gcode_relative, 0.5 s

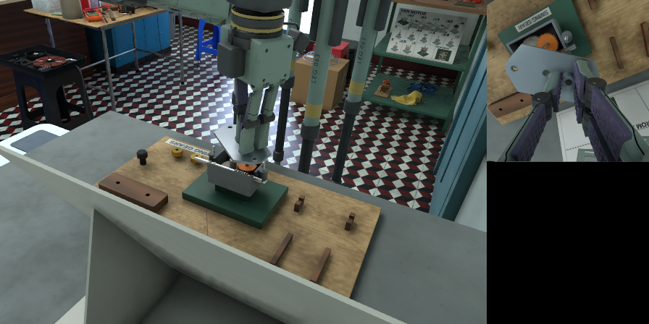R 601 344 162, -1 -2 -100, 17 99 -2, 14. Camera 967 666 437, -62 -56 -55, -69 72 5

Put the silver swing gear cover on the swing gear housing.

G91 G1 X-27.4 Y-23.5 Z-6.1 A1.0 B-0.2 C33.0 S0.1
